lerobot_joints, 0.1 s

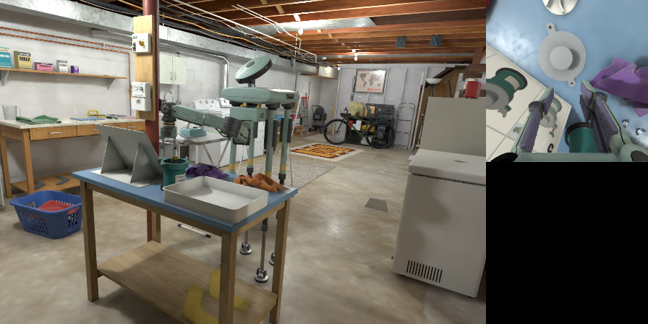R joints -28 104 76 106 73 99 61, 638 -212 123, 0 0 -100, -61 79 -1, 46. Torso joints 587. Base. Camera 1850 999 478, -83 -50 -22, -53 85 5
{"j1.pos": -28.0, "j2.pos": 103.6, "j3.pos": 75.8, "j4.pos": 105.9, "j5.pos": 72.9, "j6.pos": 99.3, "j7.pos": 61.4, "grip.pos": 39, "t1.pos": 587.4, "forward.pos": 0.0, "left.pos": 0.0, "turn_left.pos": 0.0}

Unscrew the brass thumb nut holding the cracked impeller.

{"j1.pos": -31.7, "j2.pos": 104.9, "j3.pos": 74.2, "j4.pos": 100.9, "j5.pos": 71.9, "j6.pos": 102.3, "j7.pos": 84.8, "grip.pos": 31, "t1.pos": 587.7, "forward.pos": 0.0, "left.pos": 0.2, "turn_left.pos": 0.0}
